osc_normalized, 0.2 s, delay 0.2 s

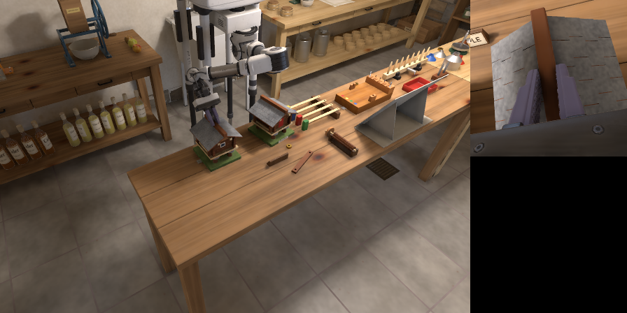R 532 -348 1017, 71 0 -71, 1 -100 1, 17. Base. Camera 1518 -877 1873, -61 39 -69, 54 84 0

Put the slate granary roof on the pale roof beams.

[0.000, -0.001, -0.011, 0.000, 0.000, 0.000, 0.86, 0.000, 0.000, 0.000]
